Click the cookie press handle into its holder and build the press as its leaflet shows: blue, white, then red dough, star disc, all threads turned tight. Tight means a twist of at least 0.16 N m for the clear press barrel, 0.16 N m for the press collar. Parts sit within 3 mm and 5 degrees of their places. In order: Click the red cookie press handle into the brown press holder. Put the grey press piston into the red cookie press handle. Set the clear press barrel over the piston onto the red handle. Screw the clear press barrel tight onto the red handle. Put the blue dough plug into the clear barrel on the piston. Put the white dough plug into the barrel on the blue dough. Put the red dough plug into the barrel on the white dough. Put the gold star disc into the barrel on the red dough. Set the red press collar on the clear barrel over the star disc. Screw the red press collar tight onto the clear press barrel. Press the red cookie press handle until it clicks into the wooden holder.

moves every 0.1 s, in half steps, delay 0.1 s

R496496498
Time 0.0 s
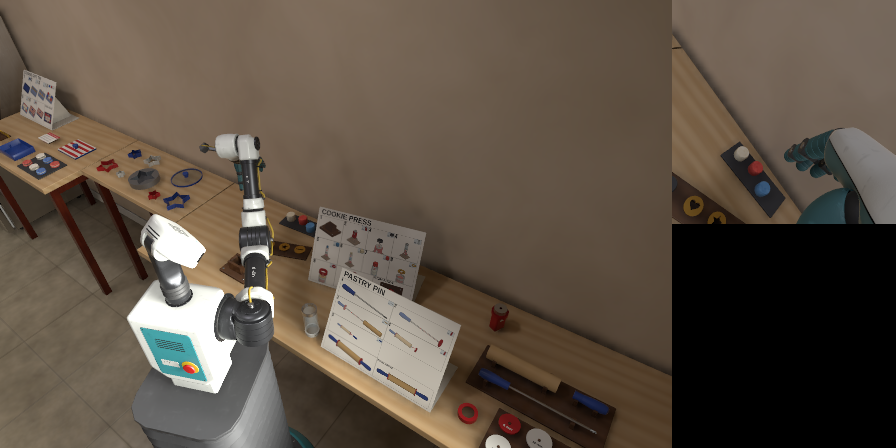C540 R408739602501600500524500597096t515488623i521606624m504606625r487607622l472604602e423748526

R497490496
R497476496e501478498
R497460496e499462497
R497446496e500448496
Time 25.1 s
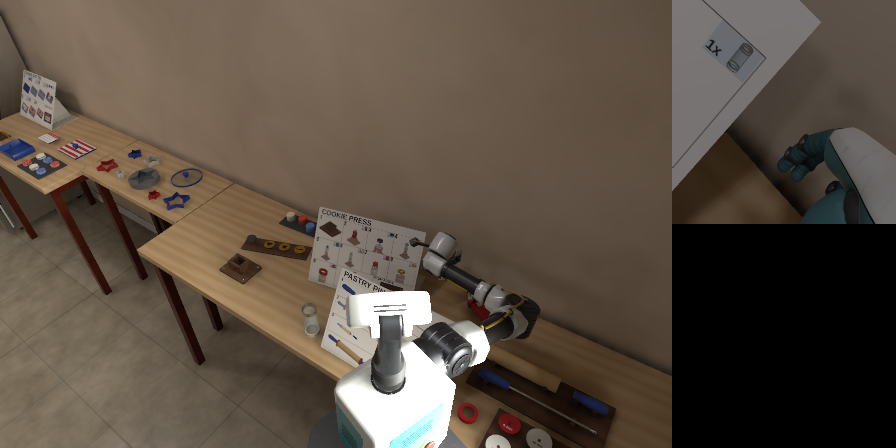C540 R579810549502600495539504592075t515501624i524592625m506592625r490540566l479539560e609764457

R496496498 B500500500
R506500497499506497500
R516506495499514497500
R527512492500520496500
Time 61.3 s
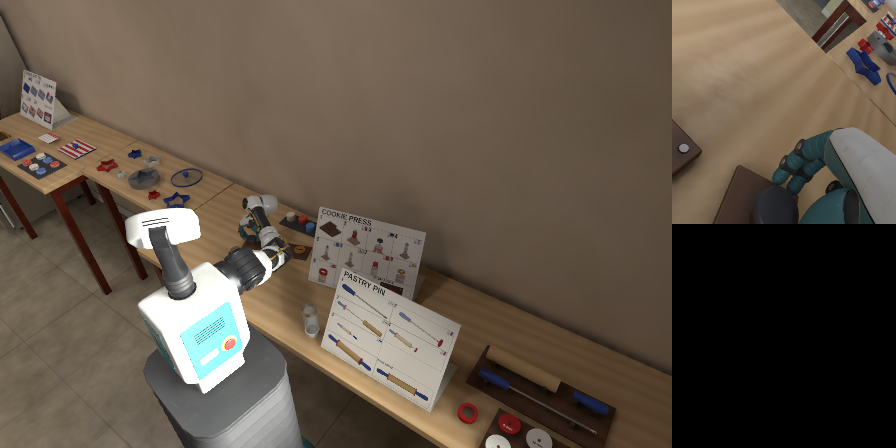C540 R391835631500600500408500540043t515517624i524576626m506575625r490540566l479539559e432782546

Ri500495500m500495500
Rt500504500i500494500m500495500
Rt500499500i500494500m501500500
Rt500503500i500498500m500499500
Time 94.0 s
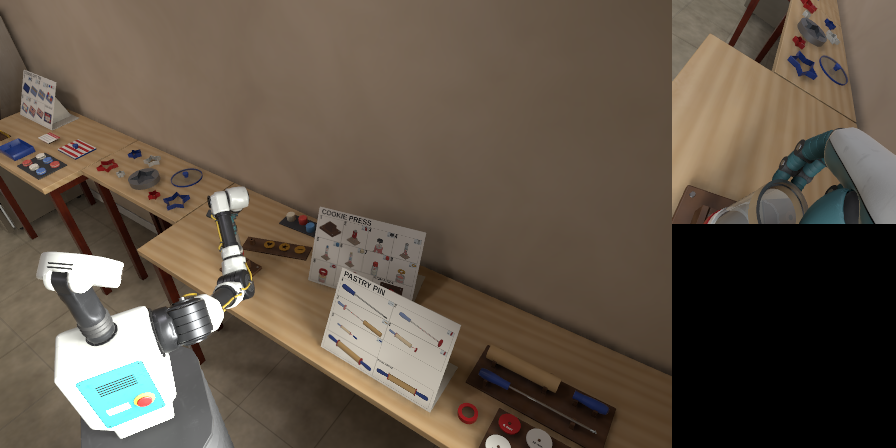C540 R383790594500600500451500587044t515516624i523575625m505576625r490540559l479540553e402782504

R500512496498612499500
R499512497498612499500r500501499l500501498
R499512497498612499500
R500512496496612498500
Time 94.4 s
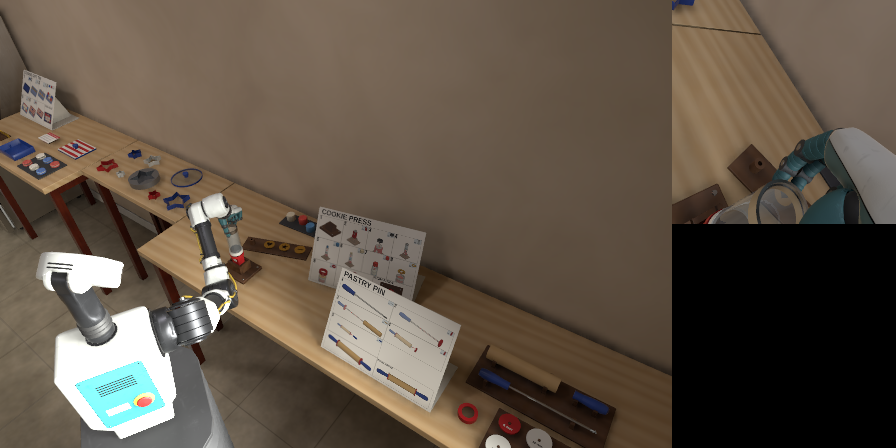C540 R383790594499600501526499597044t515516624i523575625m505575625r490541557l478541551e386783503

R498512495496610498500r499501499
R498512495496608498500
R498512495499598497500
R498512495499582497500
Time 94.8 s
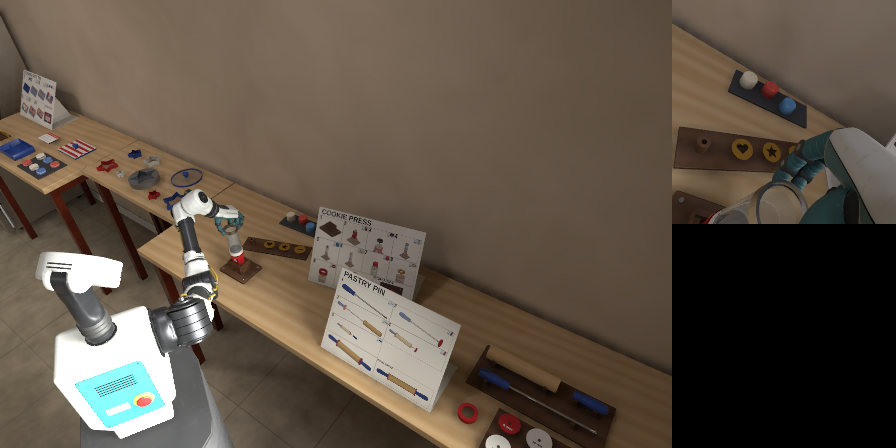C540 R384790594499600501586501552044t515516624i523575625m505575625r490542556l478542551e374771508

R499512493496550498500
hold
hold
hold
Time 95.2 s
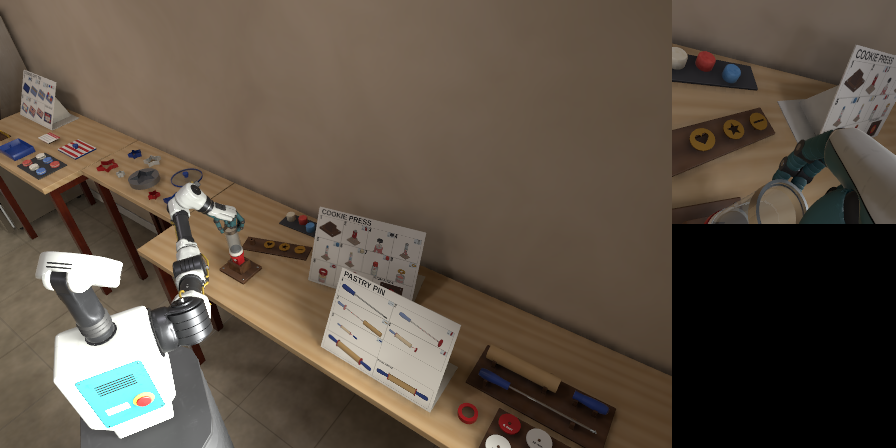C540 R384790594500600501597500524044t515516624i523575625m505575625r490542556l478542551e372764511

R498502495t501525495i499488498m501487497
R498496495t500502500i500499500m500499500
R498494495t500498500i500502500m500502500
R498496495500496500500t500497500i500504500m499504500
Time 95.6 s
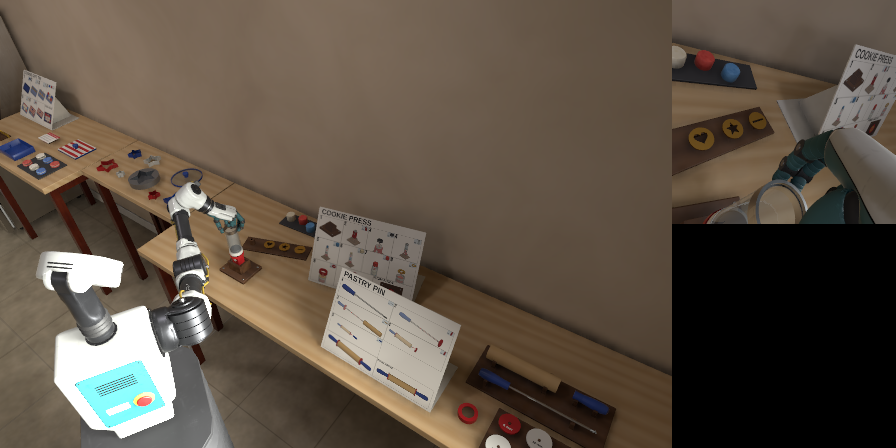C540 R384790594500600500597500524047t515514625i524575625m506576625r490542556l478542551e372763511

R497496494500470500500t500492499i500509500m500509500r500499502l500499501
R497496496500440500500t500491499i500511500m501511500r500499504l500499504
R499496497500412500500t500495500i500506500m501505500l501498506
R499496497502394501500t500500501r500499507l500500504
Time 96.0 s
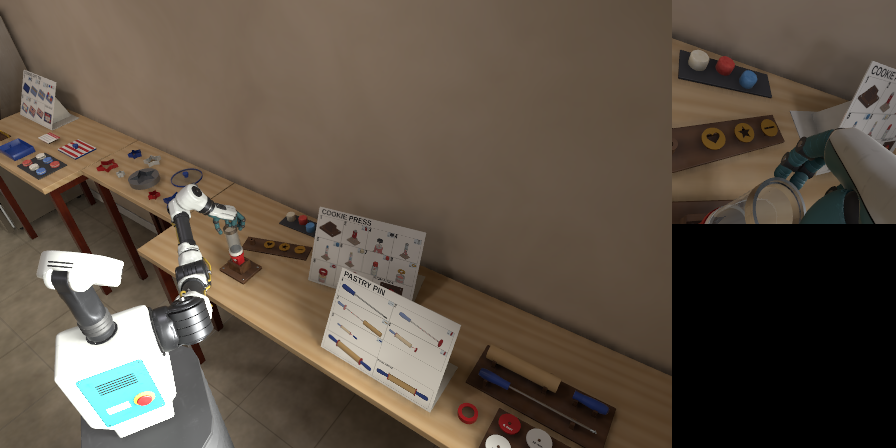C540 R383790594500600499587500550064t515506624i524585625m506586625r490541559l478541553e375774507

R500496496502386501500r500499505l500500502
R499496497503384499500t500502500i500499500r500499505l500500502
R498496499501382498500
R496496498500382500500
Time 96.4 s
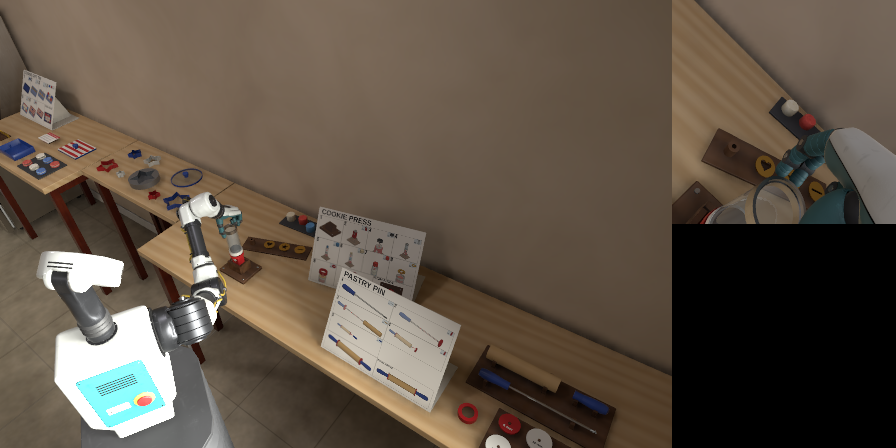C540 R383790594500600500524500597062t515508625i524585625m506585625r490540565l478540557e390784502

R497494496499384502500l501500501
R497496496499384502500l501500501
R497494496499386502500
R499494497499390502500l500500501
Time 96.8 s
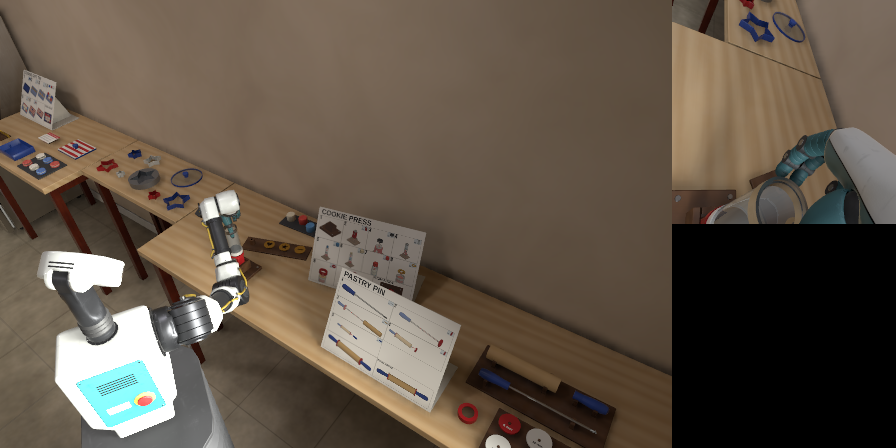C540 R383790594501600500445501584062t515508624i524585625m506585625r490540566l479540558e404778506

R499494497500402504500l500499501
R497494496500416504500
R497494496501448503500
hold
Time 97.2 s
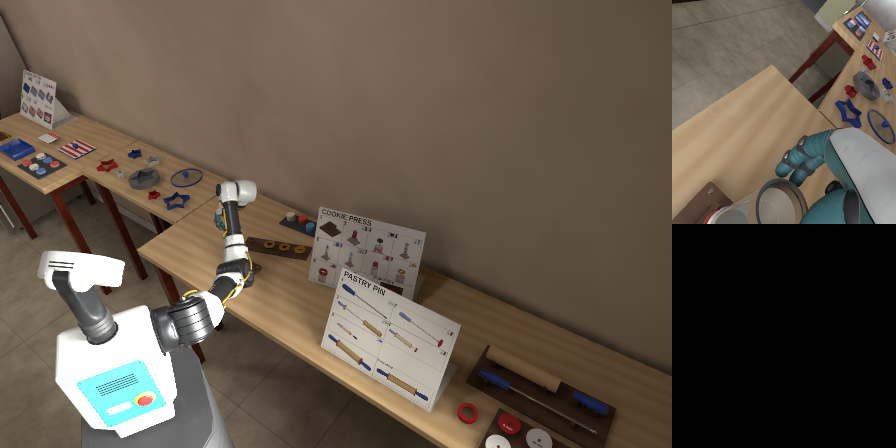C540 R383790594500600500406500534062t515508624i524585625m506585625r490540566l478539559e404765513

hold
Rt500505500i500495500m500495500
R500496496
Rt500505500i500495500m500495500
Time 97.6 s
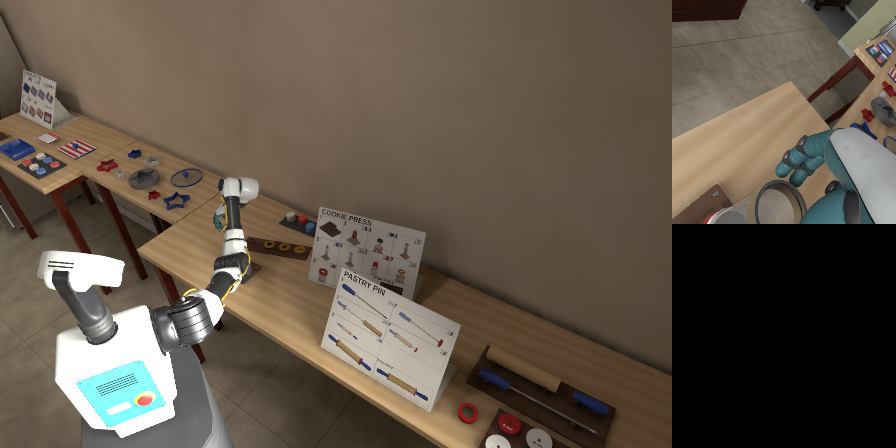C540 R383790594500600500405499530058t515510624i524583625m506583625r490540566l478539559e404765513

Rt500505500i500495500m500495500
Rt500504500i500495500m500495500
Rt500499500i500495500m500495500
Rt500505500i500498500m500498500
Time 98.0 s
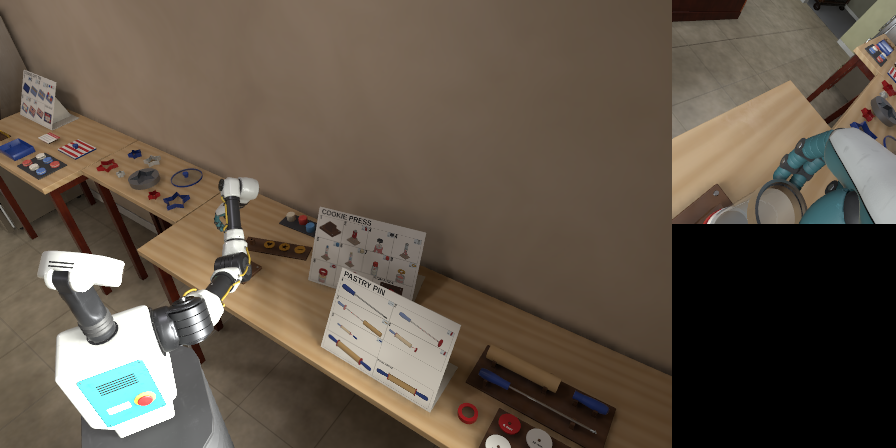C540 R383790594500600500405499530049t515513624i524577625m506577625r490540566l478539559e404765513

Rt501522496i499491498m500491497r500501498l501500498
Rt503538490i498484497m500484495r500500497
Rt504543486i498480495m500481493l501501497
Rt504543485i498478495m500479493r500500497
R497504496500514500500i498477495r500500497l501501498
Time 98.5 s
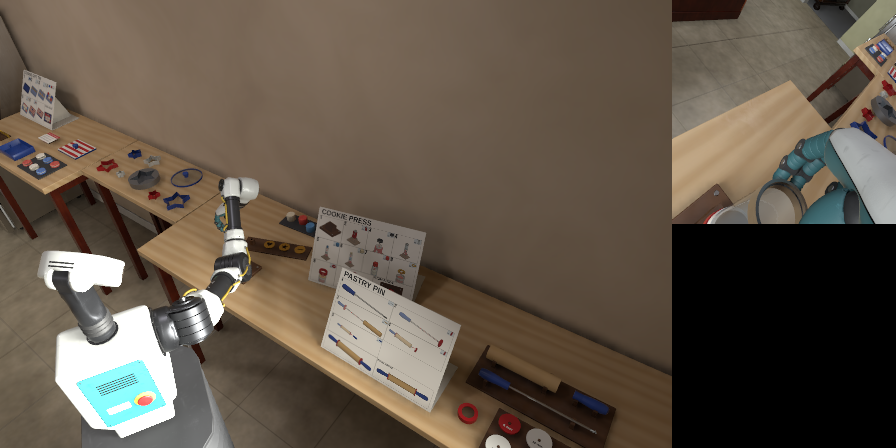C540 R383790593500600500405500530045t516517624i524576625m506577625r490540563l479540557e404765513

R497512496500530500500m499478493l500500498
R499512497500550500500i497478495r500500497l500500498
R499512497498564499500
R500512500498584499500r500501497l500501498
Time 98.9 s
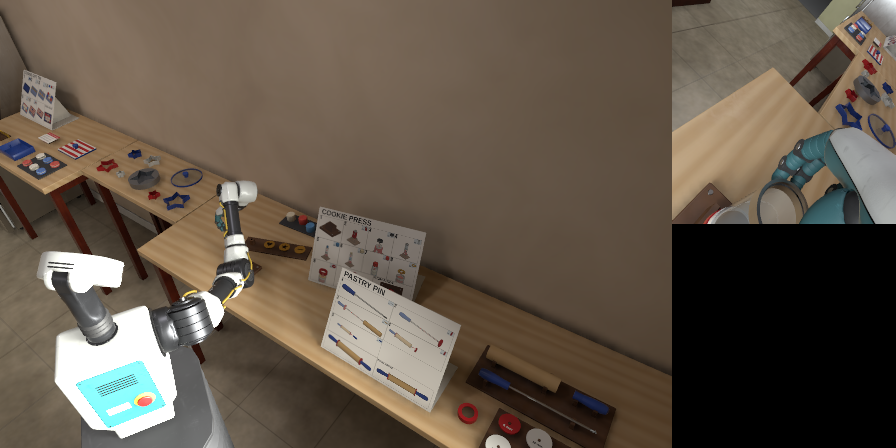C540 R383790593500600501415499553044t515517624i524576625m505577625r490540560l479540554e406774509

R500512500498600499500
R501512498498608499500
R501512498498610499500r500501498l500501498
R501512498498612499500
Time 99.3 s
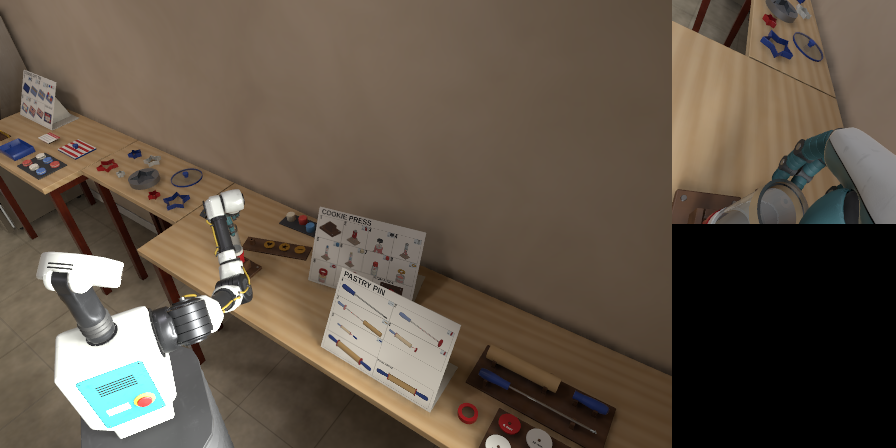C540 R383790594499600501468499595044t515517624i524576625m505577625r490541558l478541552e398783503

R500512496498614499500
R500512496498612499500r500502499
R500514496496610498500
R500514496496612498500
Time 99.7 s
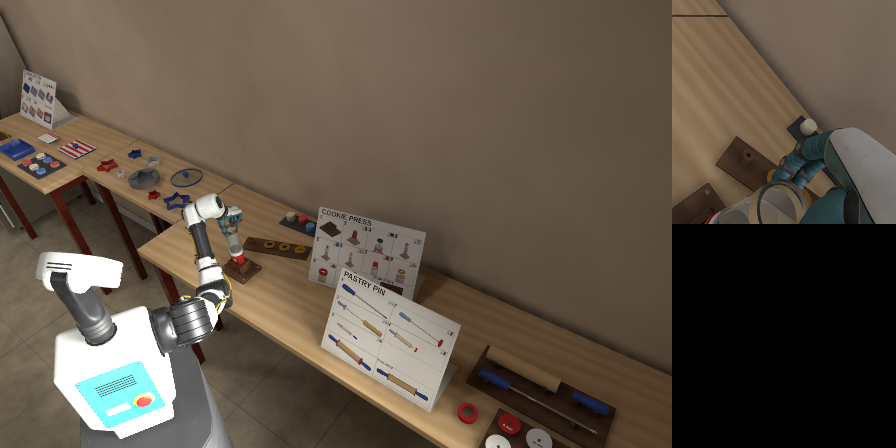C540 R383790594499600501544500590044t515517624i524576625m505577625r490542556l478542551e382781503

R500512496496610498500
R500512496496598498500
R499512493496580498500
R500512491498550499500
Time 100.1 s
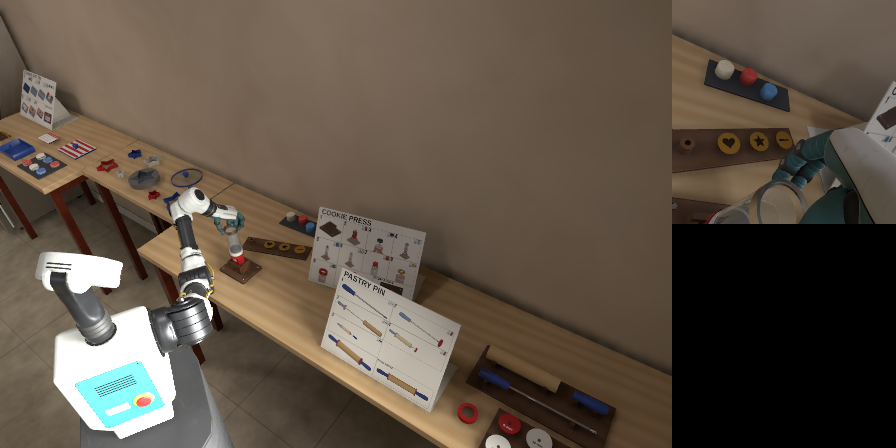C540 R383790594499600501592500539044t515517624i524576625m505576625r490543556l478542551e373767509

hold
R499512493498504499500
hold
hold
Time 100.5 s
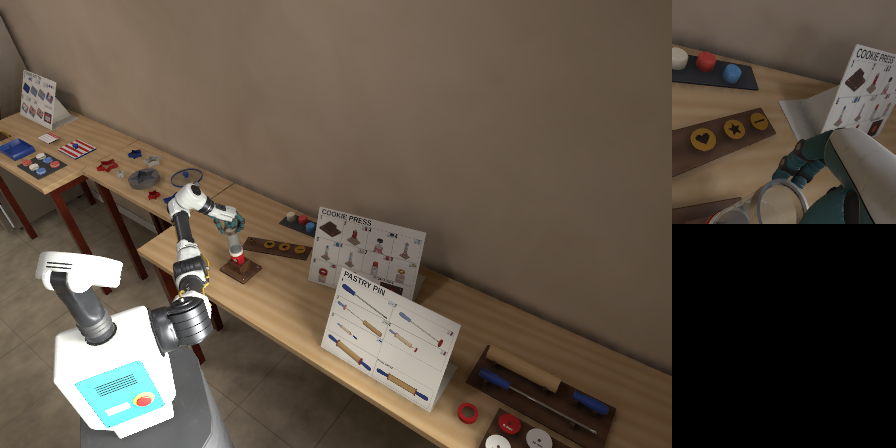C540 R384790594500600502597500525044t515517624i524576625m505576625r490543556l478542551e372764510

R498504495t502524495i498487498m500488497
R498496495t500502500i500499500m500499500
R498496495t500498500i500502500m500502500
R498496495498496499500t500497500i500504500m500504500
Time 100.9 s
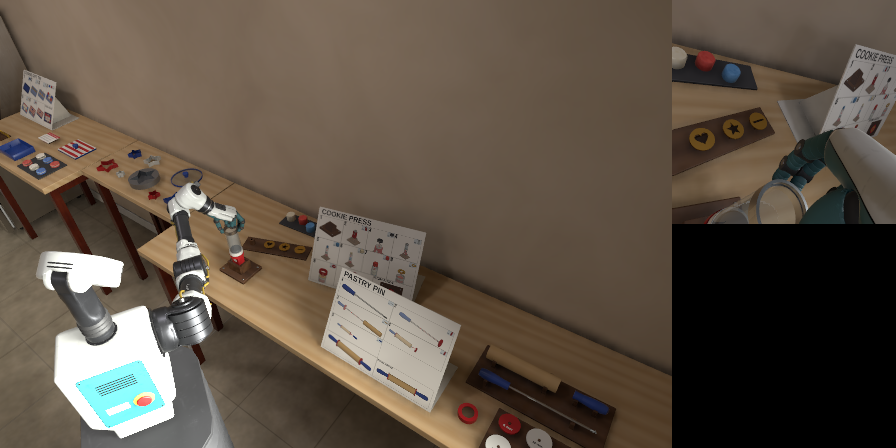C540 R384790594500600501597500525048t515514624i524577626m505578625r490543556l478542551e372764510

R498496495498470499500t500491499i500509500m500509500r500499502l500499501
R497496496500440500500t500491500i500510500m500510500r500498504l500499504
R500496496500412500500t500495500i500505500m501505500r500497505l501497504
R499496497500396500500m501500500r500498506l501499505
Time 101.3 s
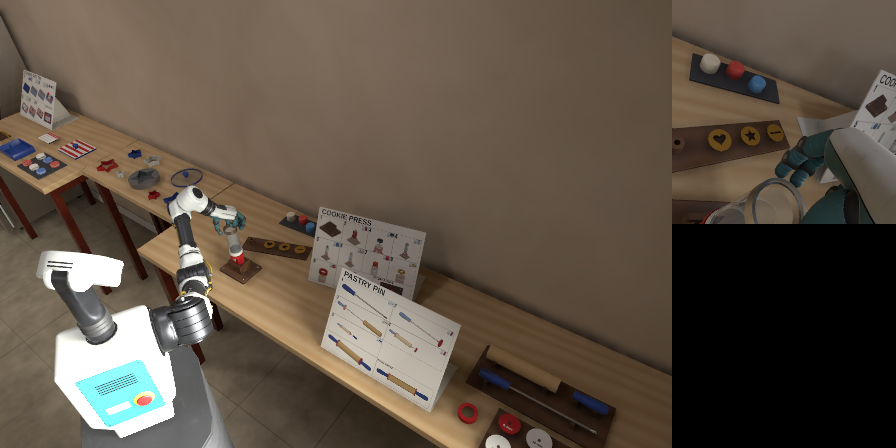C540 R383790594500600500581500558066t515506624i524587626m506587625r490541559l478540554e375774506

R501496498500386500500t500502500r500500504
R499496497502384501500t500502500i500499500r500500504l500500503
R499496497502382501500l500499502
R496496498500384500500r500500502l500500502
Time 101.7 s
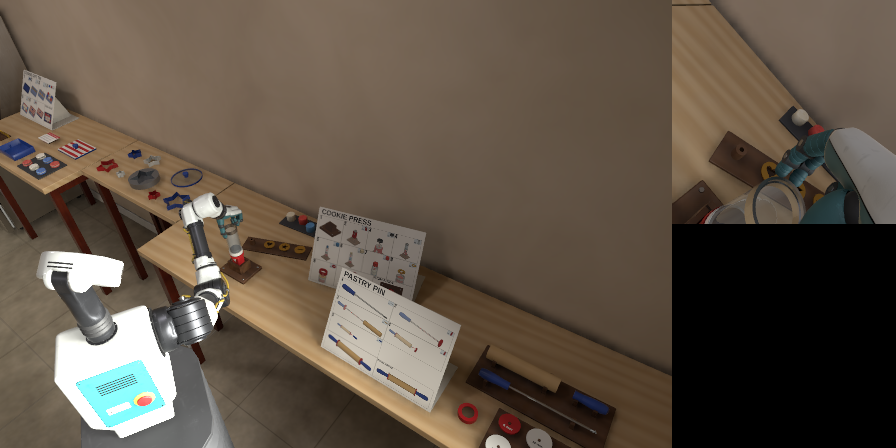C540 R384790594500600500514500599063t515508624i524585626m506585625r490540564l478539558e390784502

R496494498500384500500r500500502
R497494496499384502500
R497494496499386502500
R499496497499390502500
